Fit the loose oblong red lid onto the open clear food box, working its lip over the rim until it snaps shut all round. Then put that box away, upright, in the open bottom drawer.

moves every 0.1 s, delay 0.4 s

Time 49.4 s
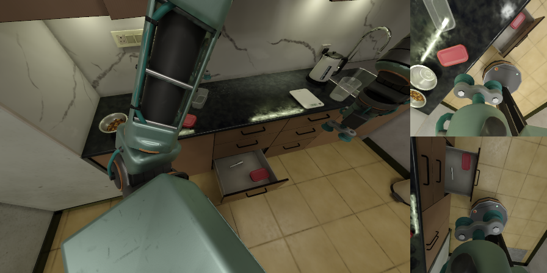C553 R594579312500600500564500423040e579512241 L495574382500600500564500423040e499495310

hold
L496505502500499500500
L490514504500497500500
L484524507500495499500
L480532510500493499500
L476538512499491499500
L474541513499490499500
L473542513500489499500
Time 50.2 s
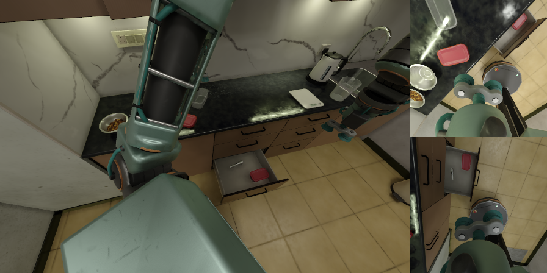C553 R594579312500600500564500423040e579512241 L491580384501600500567499426040e499497314

L474542512500488499500
L475542512500488500500
L475542512500488499500
L476543511500488499500
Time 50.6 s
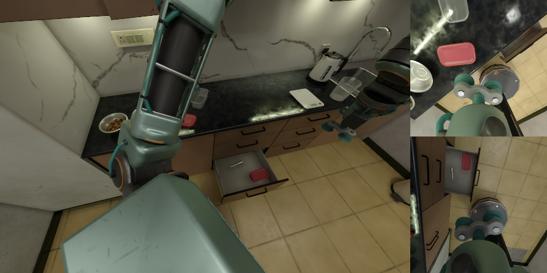C554 R594579312500600500564500423040e579512241 L481596389502600499576497436040e498501324

L477544511500489499500e487528533
L480543510500490499500
L484540507500491499500
L489533504500493500500
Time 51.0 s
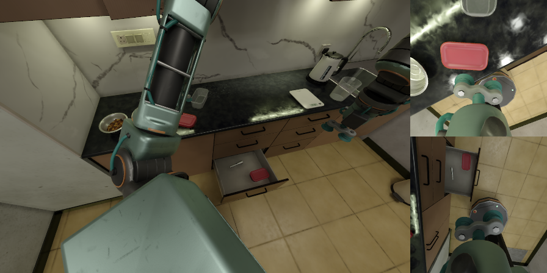C553 R594579312500600500564500423040e579512241 L468618395504600498588496453040e490513343

L494525503500496500500
L498515501500498500500
hold
L501500499
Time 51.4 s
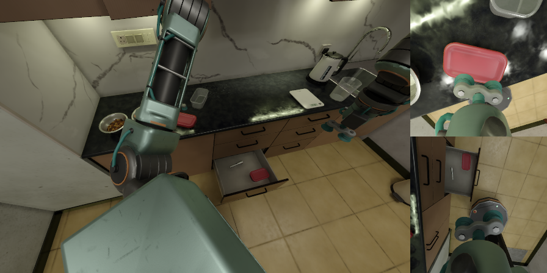C554 R594579312500600500564500423040e579512241 L461634398505600498593494465040e486523353

hold
hold
hold
L500510500
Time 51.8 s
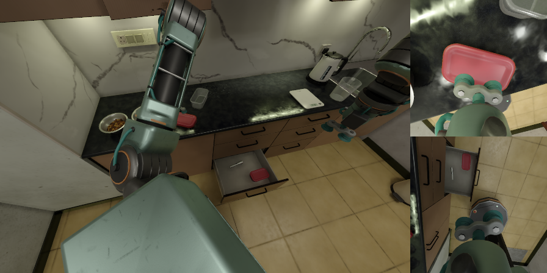C554 R594579312500600500564500423040e579512241 L460640398505600498594495467040e484528357

L501521500
L500525500
L500524500500500500460
L500520499
L501516499
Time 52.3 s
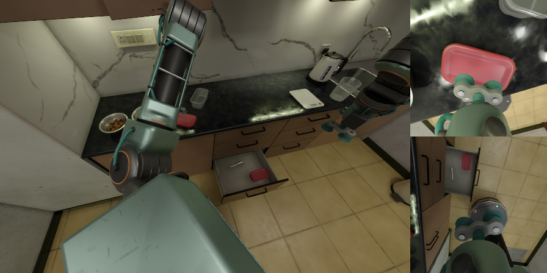C553 R594579312500600500564500423040e579512241 L461641398505600498594494467040e484529358

L501513499
L500509499
L500504500
hold
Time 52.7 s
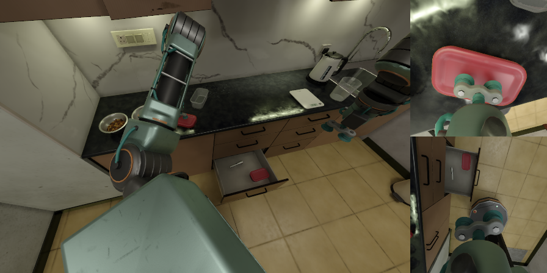C554 R594579312500600500564500423040e579512241 L461652398505600498594495467040e484537361

hold
L500500500
hold
hold
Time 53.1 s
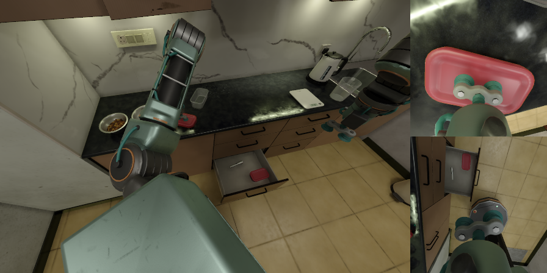C554 R594579312500600500564500423040e579512241 L461656398505600498594495467000e484540363

L500489501
L501478501
L501470501500504500500
L501466502501508500500
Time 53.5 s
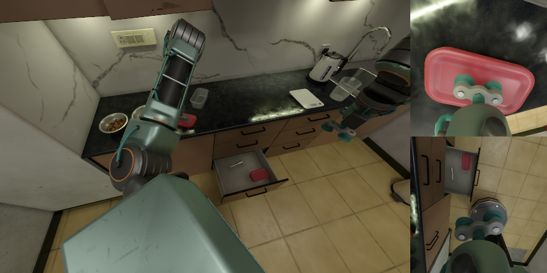C553 R594579312500600500564500423040e579512241 L461656398505600498594495467000e483540363

L502468505501512500500
L503473507501516499500
L505479510502518499500
L507483513502518499500
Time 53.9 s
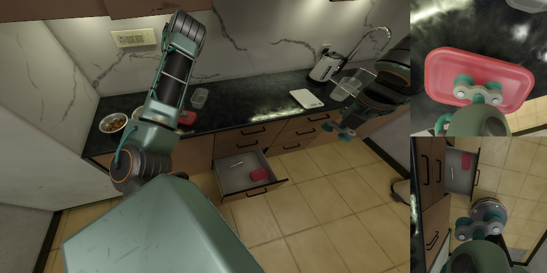C553 R594579312500600500564500423040e579512241 L461646399505600499593495463000e485531358

L509486516502517500500
L510491517502517500500
L510495517502518499500
L510497518502518499500
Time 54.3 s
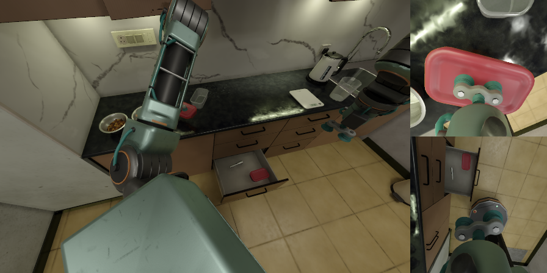C553 R594579312500600500564500423040e579512241 L463635402506600500583495444000e486527356

L509499518502517499500
L509500517502517499500
L509500518502518499500
L510500518502518499500
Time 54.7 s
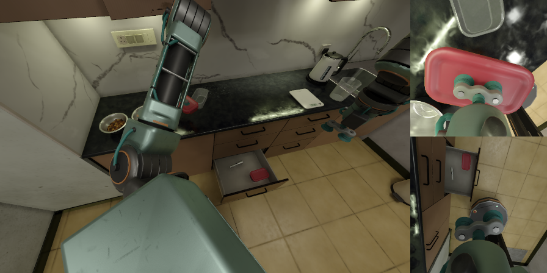C553 R594579312500600500564500423040e579512241 L467631409507600501565496424000e487528356

L510500518502517499500
L510500518502517499500
L509500518502517499500
L510500518502518499500
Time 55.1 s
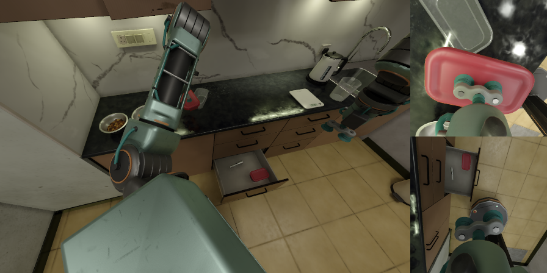C553 R594579312500600500564500423040e579512241 L472630418508600501538498408000e486533359

L511500519502518499500
L511500520502517499500
L512501521502517499500
L512503521502516499500
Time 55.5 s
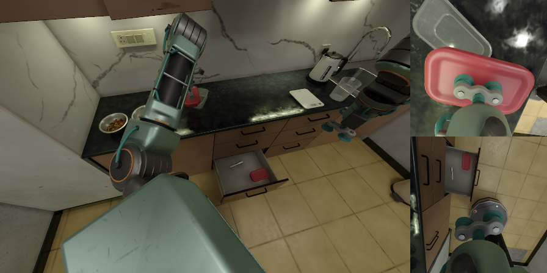C553 R594579312500600500564500423040e579512241 L476630426510600501512500401000e483539363

L510505519502514499500
L509506517502511499500
L508506514502507499500
L506506512501504500500
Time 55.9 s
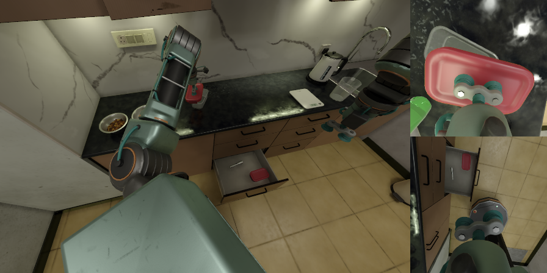C553 R594579312500600500564500423040e579512241 L481631434511599501488502401000e479546366

L503503507
hold
hold
hold
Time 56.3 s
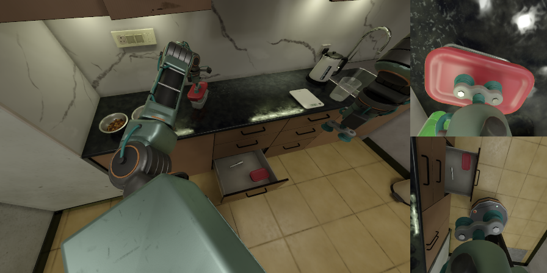C553 R594579312500600500564500423040e579512241 L485633442512599501471505405000e472559370

L501506499
L501513499
L500513499
L500510500
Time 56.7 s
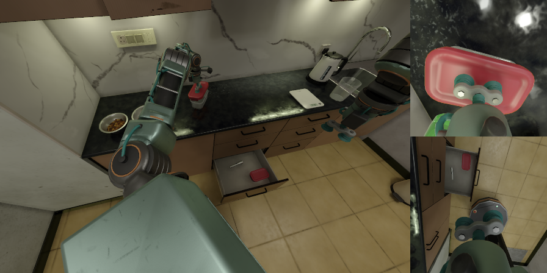C553 R594579312500600500564500423040e579512241 L486634443512599501470505405000e471560370

L500508500
L500506500
L501504501
L502503501
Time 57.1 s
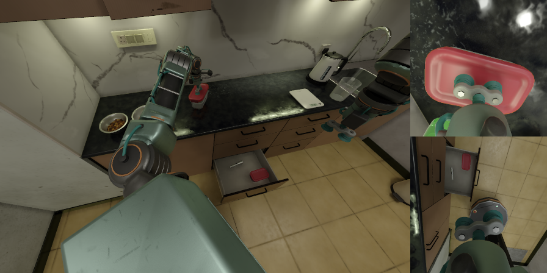C553 R594579312500600500564500423040e579512241 L486638443512599501470505405000e472562370

L503501501
L504500502
L503501501
L502502501500500501500
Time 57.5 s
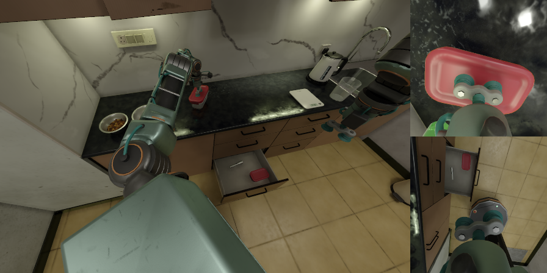C553 R594579312500600500564500423040e579512241 L486641443512599501470505405000e472564371

L502502501500500503500
L502503501500500504500
L502503500500500505500
L502504500499500505500
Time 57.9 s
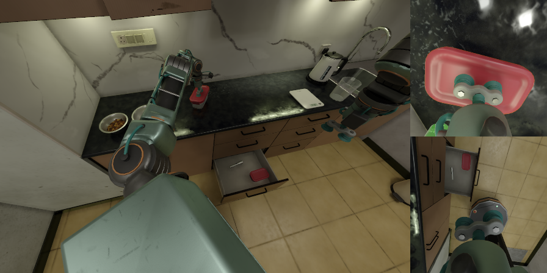C553 R594579312500600500564500423040e579512241 L488642443511599501470505405000e472566371

L502504500499500505500
L500504501500500504500
L500503500500500503500
hold
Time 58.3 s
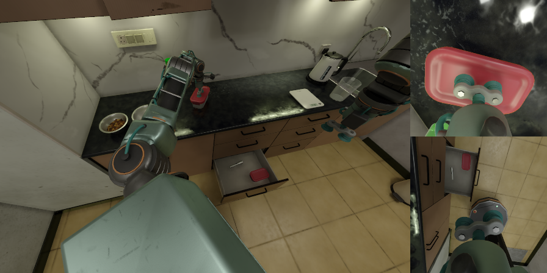C553 R594579312500600500564500423040e579512241 L488643443506600501470503405000e474567371

L500501501
hold
hold
hold
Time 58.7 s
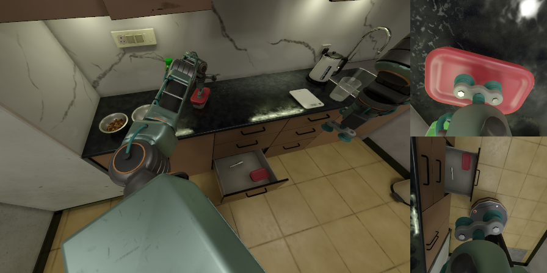C553 R594579312500600500564500423040e579512241 L489644444499600500470500405000e476569371

L500504500
L500507500
L500510500
L500512501
L500515501
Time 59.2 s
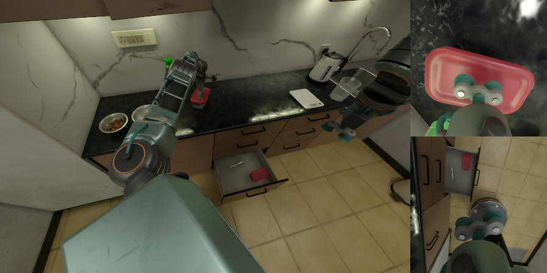C553 R594579312500600500564500423040e579512241 L489644444499600500470500405000e476569371

L500517501
L500518501
L500520501
hold
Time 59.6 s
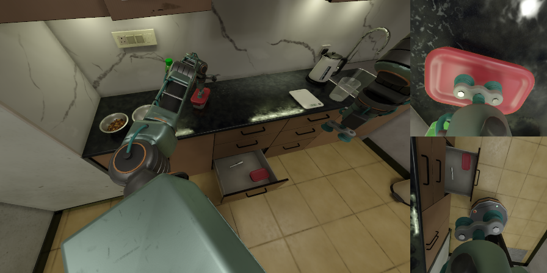C553 R594579313500600500564500423040e579512242 L489645444499600500470500405000e475571372

L500521501
L500522501
hold
hold
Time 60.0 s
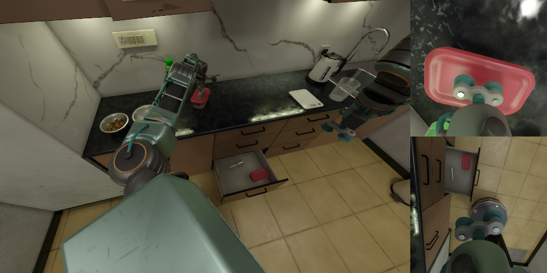C553 R594579313500600501564501423040e579512243 L489645445499600501470500405000e475572372

hold
hold
hold
R503502497 L500508500
R507502487 L502495498
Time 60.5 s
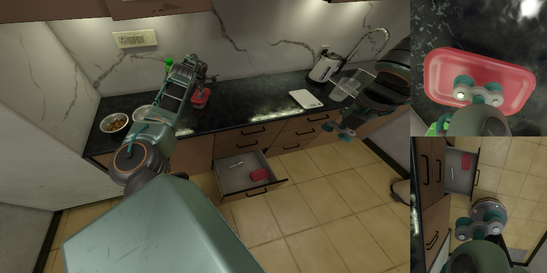C553 R594579313500600501564501423040e579512243 L489645445500600501470500405000e475572372

R511501477 L510481490
R511499469 L518470479
R510499470 L526476467500498500500
R507500478 L532489461500496500500
R503501491 L534498461499496501500
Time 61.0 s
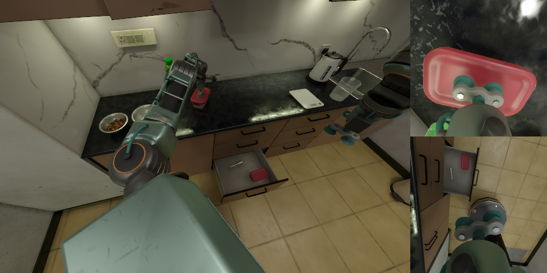C554 R595579308500600500564500423040e582510237 L489645443500600500470500405000e477569370

R501501499 L534501461499496501500
L534500460499495500500
L534498459499494500500
L535498459500494500500
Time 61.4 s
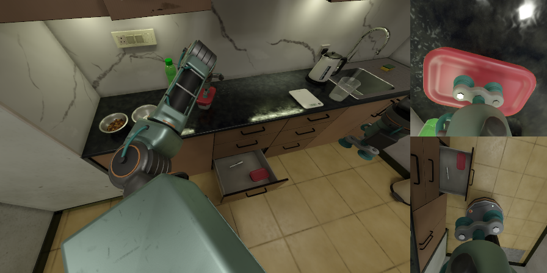C553 R599579297500600501564501423040e589507227 L502636429500600501473501404000e501549360

R500500501 L535499459500495500500
L535500459499494500500
L535500460499494500500
R499500500 L534499460499494500500
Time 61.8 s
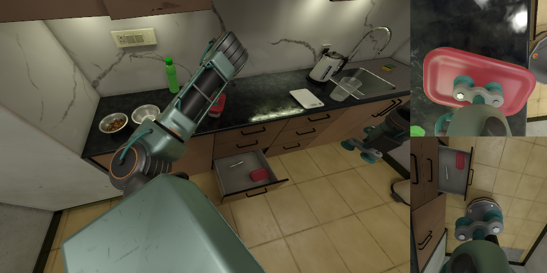C553 R599579296500600500564500423040e589507226 L518636411499600500482500402000e518541345

L534498460500494500500
L534498460500493500500
L534499460500493500500
L535499460499494500500e504486476
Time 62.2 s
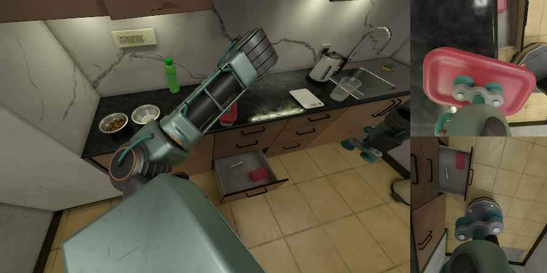C554 R599579296500600500564500423040e589507226 L533636392500600500490500400000e528536330

L535499460499494500500e496481484
L534502460500494500500e496484489
L531508463500494500500e497491495
L523524473500494500500e499505508
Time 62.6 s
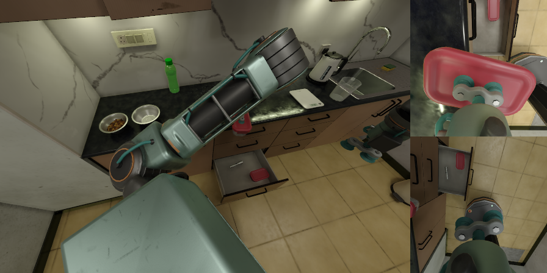C553 R599579296500600500564500423040e589507226 L547635377500600501500501400000e534533319

L514541485500494500500e505521517
L506551494500495499500
L501553499500495499500
L499553500500495499500
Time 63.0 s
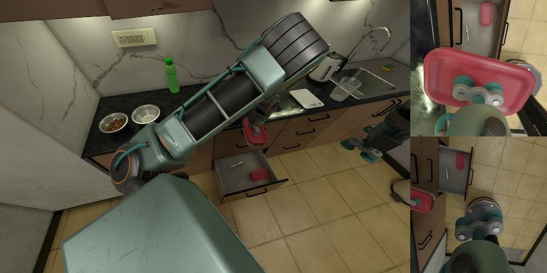C553 R599579297500600500564500423040e589507226 L564638358499600500510500401000e533528316

R500500499 L499553500500495500500
L500553501500496500500
L500553501500497499500
L499553501
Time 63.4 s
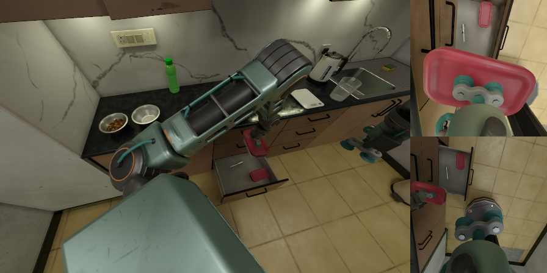C554 R599579296500600500564500423040e589507226 L566660355499600500519500402000e537544322

L499553500
L500553500
L500552500
L500550500
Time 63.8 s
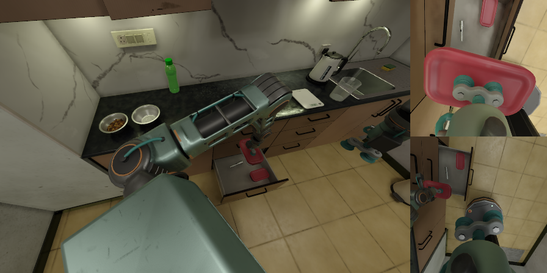C553 R599579296500600500564500423040e589507226 L566684355499600499524500403000e539566327

L499545500
L499535501
L500525501
L500513500
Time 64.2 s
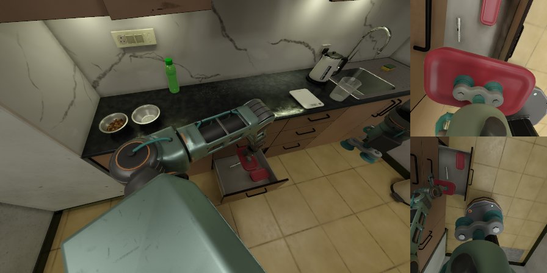C553 R599579296500600500564500423040e589507226 L566705355499600499524500403000e538583329

hold
hold
hold
R500501500 L500500500
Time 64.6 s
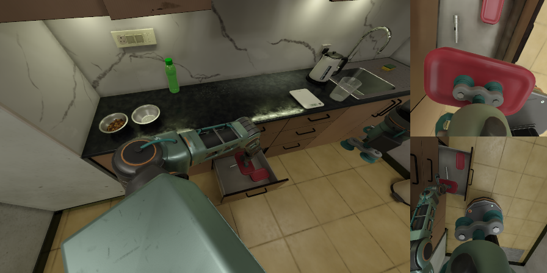C553 R599579296500600500564500423040e589507226 L566721355499600500524500403000e533602328

R500503500e501505500 L500503500e501503500
R500507500e501509500 L500507500e501507500
R500511500e500512500 L500511500e501511500
R500515500e500515500 L500514500e500514500
R500518500e500518500 L500518500e500518500
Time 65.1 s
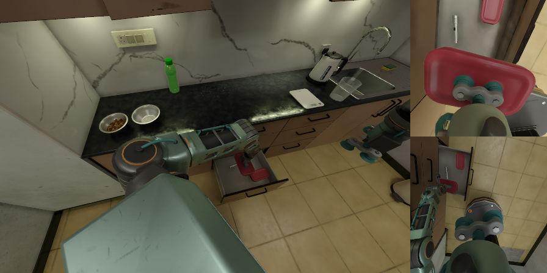C553 R599579296500600500564500423040e589507226 L566722355500600500524500403000e533603328

R500521500e500520500 L500521500e500521500
R500524500e501522500 L500524500e499525499
R500526500e503523500 L500525500e498527499
R500522500e502521500 L500522500e499522500
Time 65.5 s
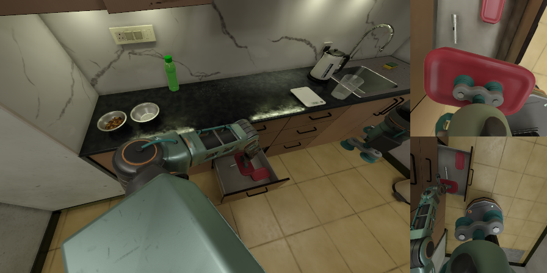C553 R599579296500600500564500423040e589507226 L566722355500600500524500403000e533603328

R499519500e500520500 L500519500e500519501
R499518500e499519500 L500518500e501518500
R500520500e500519500 L500519500e500519500
R500519500e500519500 L500519500e500519500
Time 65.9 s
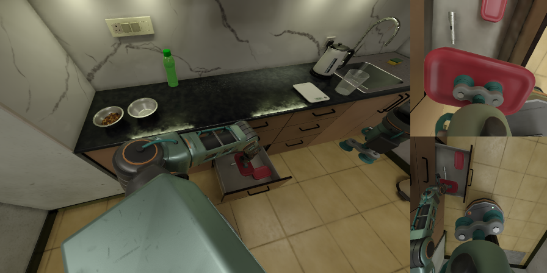C553 R599581296500600500564500423040e590509226 L566724355500600500524500403000e532606327

R500518500e499519500 L500518501e501517500
R500519500e499520500 L500519500e501519500
R500521500e500521500 L500520500e500520500
R500521500e500521500 L500520500e500520500
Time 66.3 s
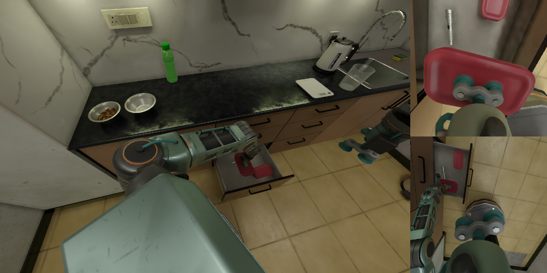C553 R599581296500600500564500423040e590508226 L566724355500600500524500403000e532605327

R500521500e501521500 L500520500e500520500
R500520500e500520500 L500520500e500520500
R499519500e499519500 L500519500e501519500
R499520500e500520500 L500520500e500520500
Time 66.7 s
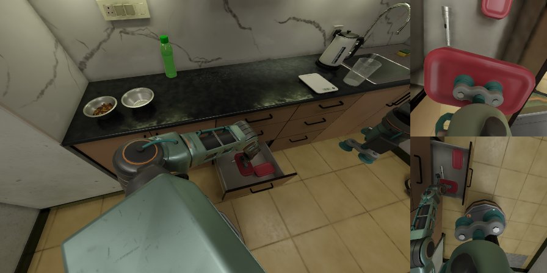C553 R599581296500600500564500423040e590509226 L566724355500600500524500403000e532606327

R500520500e501520500 L500519500e500519500
R500519500e500519500 L500519500e500518500
R500518500e499519500 L500518500e501517500
R500520500e500520500 L500519500e501519500
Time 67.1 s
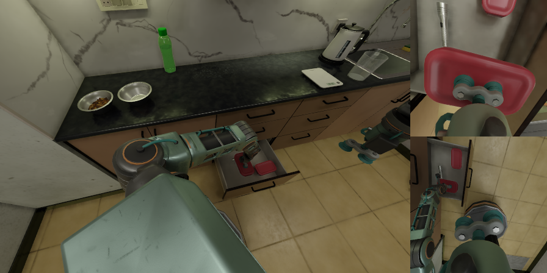C553 R599581296500600500564500423040e590509226 L566724355500600500524500403000e532606327

R500521500e501521500 L500520500e500521500
R500519500e500520500 L500519500e500519500
R500518500e499519500 L500519500e501518500
R500520500e500520500 L500520500e500520500
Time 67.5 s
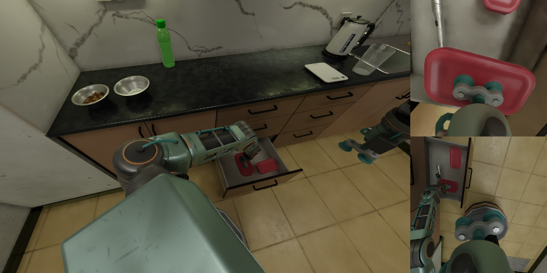C553 R599581296500600500564500423040e590508226 L565724355500600500524500403000e532605327

R500521500e500520500 L500520500e500520500
R500520500e500520500 L500519500e500519500
R499519500e500520500 L500519500e500519500
R500519500e500520500 L500519500e500519500
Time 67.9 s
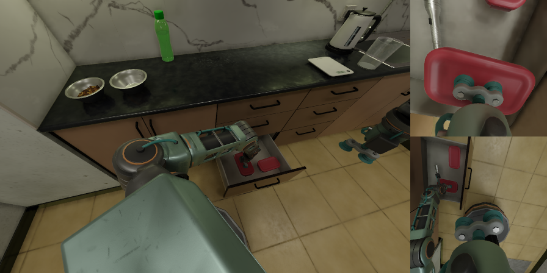C553 R599580296500600500564500423040e590509226 L566724355500600500524500403000e532606327

R500519500e500520500 L500519500e501519500
R500519500e500519499 L500519500e501518500
R500518499e499519499 L500517500e501517501
R500515500e498518499 L500514500e502513501
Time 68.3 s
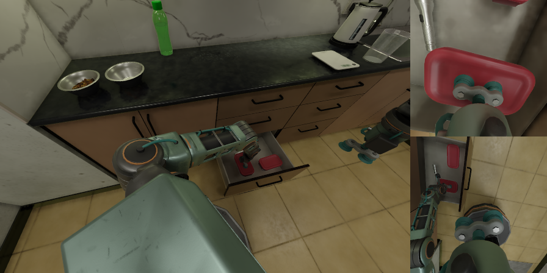C553 R599581296500600500564500423040e590508226 L566724355500600500524500403000e532605327

R500512500e497515500 L500511500e503510501
R500508500e498509500 L500508500e501508500
hold
hold
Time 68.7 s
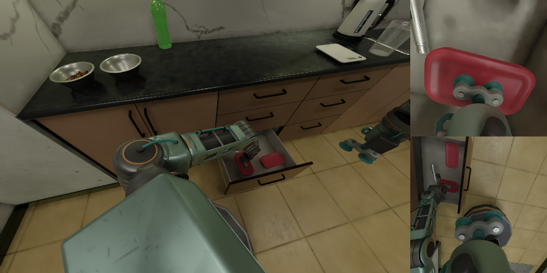C553 R599580296500600500564500423040e590508226 L565723355500600500524500403000e532604327

hold
hold
L500501500
L500503500
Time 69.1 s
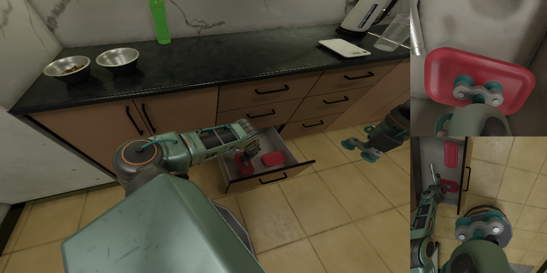C554 R599579296500600500564500423040e589507226 L566722355500600500524500403000e533602328

L500504500
L500505500
L500505500
L500505500
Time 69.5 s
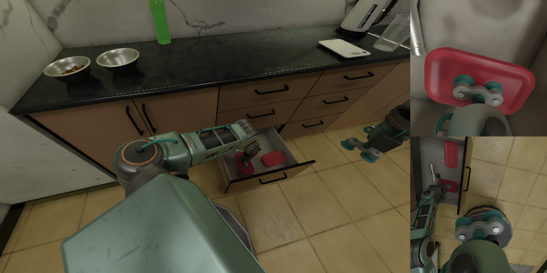C553 R599579296500600500564500423040e589507226 L566722355500600500524500403000e533603328

L500505500
L499505500
L500505500
L501505500
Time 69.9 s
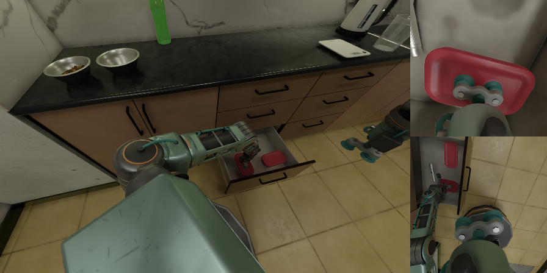C553 R599579296500600500564500423040e589507226 L566725355500600500524500403000e531606327

L500505500
L499499500
L499499499
hold
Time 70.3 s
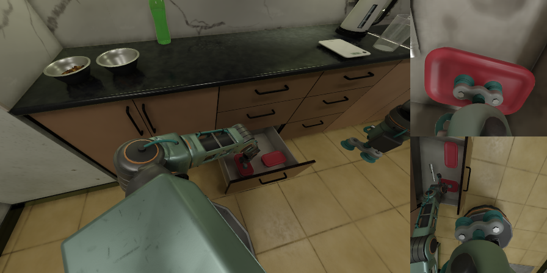C553 R599579296500600500564500423040e589507226 L566727355500600500524500403000e530609327

hold
hold
hold
L500500500500500500530
